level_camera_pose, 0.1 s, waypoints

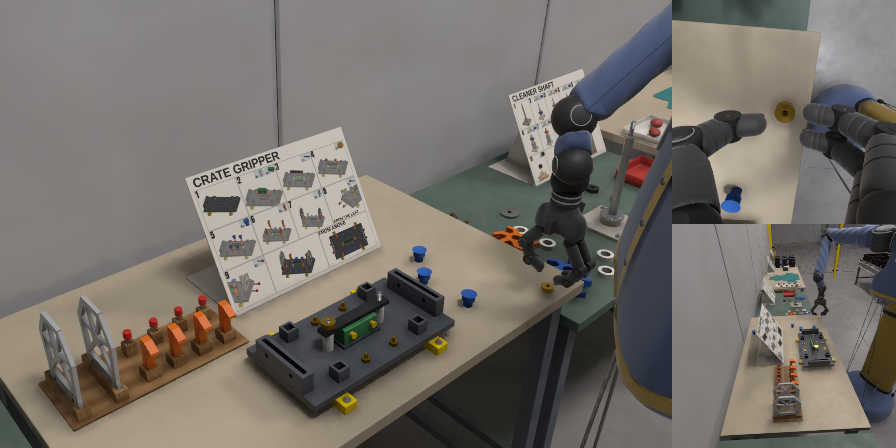R 476 878 1303, -1 100 1, 67 1 -74, 36, tips 0 -30 159, 15 28 160, -15 28 160. Base. Camera 919, 1 50 86, 100 -1 0
R619719576499600501567501426036t500500500i500500500m500500500 B500500500

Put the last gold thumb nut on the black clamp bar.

R619719576499600500566500425036
